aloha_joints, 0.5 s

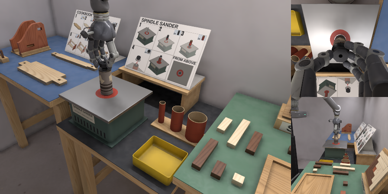R joints 27 59 47 100 -72 57 -64, 611 73 1038, 0 0 -100, -11 99 0, 34, tips 0 -27 176, 30 21 177, 0 31 178, -30 22 177. Torso joints 995. Camera 129 -654 1399, 60 60 -53, 71 -70 3
[0.477, 1.024, 0.828, 1.753, -1.264, 0.991, -1.111, 0.23, 0.000, -0.027, 0.176, 0.030, 0.021, 0.177, 0.000, 0.031, 0.178, -0.030, 0.022, 0.177, 0.995]

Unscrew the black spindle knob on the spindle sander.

[0.519, 1.075, 0.901, 1.746, -1.359, 1.053, -2.087, 0.13, 0.000, -0.020, 0.174, 0.030, 0.021, 0.177, 0.000, 0.023, 0.176, -0.030, 0.023, 0.177, 0.996]
